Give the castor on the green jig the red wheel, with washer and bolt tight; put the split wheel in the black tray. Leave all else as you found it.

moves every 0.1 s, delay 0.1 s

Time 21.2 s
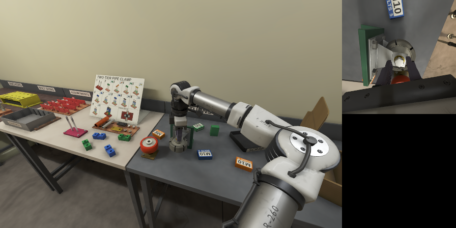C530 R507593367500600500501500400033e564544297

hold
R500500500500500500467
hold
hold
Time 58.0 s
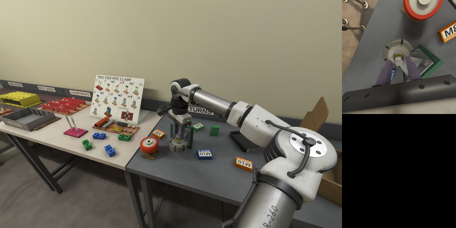C530 R507590367500600500457500590033e564545297

R500500500500558500500
R500500500500558499500e500500500
R500500500500558499500
R500501500500558500500e502507502
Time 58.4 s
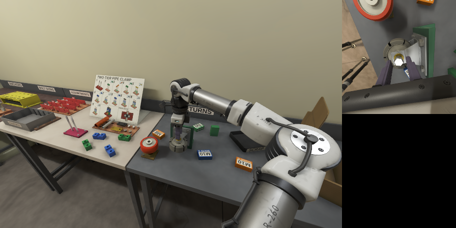C530 R507590367500600500536500593033e563543297

R500500500500558500500
R500500500500558500500e500499499
R500500500500558499500e500500500
R500501500500558500500
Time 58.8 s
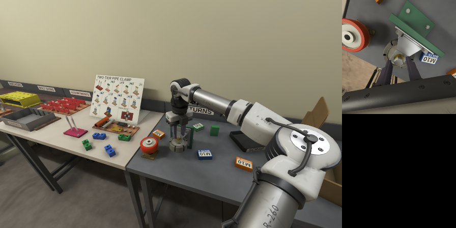C530 R507590367500600500592500539033e563543297

R500501500500558500500e501503501
R500500500500559500500
R500500500500558500500e501503501
R500500500500558499500e500501501
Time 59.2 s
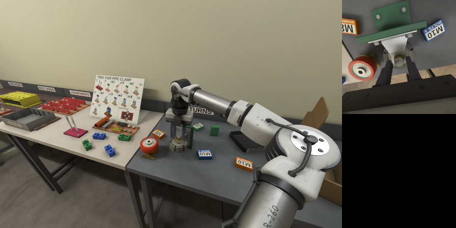C530 R507591367500600500592500460033e563543296

R500500500500558499500e501506502
R500501500500558500500e500502501
R500501500500558500500
R500500500500555500500e500500500
